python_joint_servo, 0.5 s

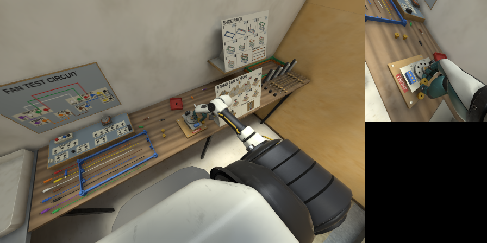R joints -3 40 101 57 -63 -28, 422 -369 895, 0 0 -100, 85 53 0, 15, tips 15 33 123, 23 63 125, 6 64 124, -10 40 65, -21 39 59. Torso joints 459. Base. Head -29 55. Camera 53 -38 1553, 50 -28 -82, -49 -87 0
arm.servo_j([-0.046, 0.706, 1.764, 0.998, -1.092, -0.487])
arm.gripper.move(0.015)
arm.move_thumb(0.015, 0.033, 0.123)
arm.move_index(0.023, 0.063, 0.125)
arm.move_middle(0.006, 0.064, 0.124)
arm.move_ring(-0.010, 0.040, 0.065)
arm.move_little(-0.021, 0.039, 0.059)
torso.move(0.459)
base.move(0.000, 0.000, 0.000)
head.move(-0.507, 0.958)

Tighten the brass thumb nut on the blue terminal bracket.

arm.servo_j([-0.097, 0.440, 1.864, 0.212, -1.144, 0.393])
arm.gripper.move(0.000)
arm.move_thumb(0.022, 0.077, 0.097)
arm.move_index(0.020, 0.039, 0.114)
arm.move_middle(0.005, 0.040, 0.112)
arm.move_ring(-0.010, 0.040, 0.061)
arm.move_little(-0.020, 0.040, 0.055)
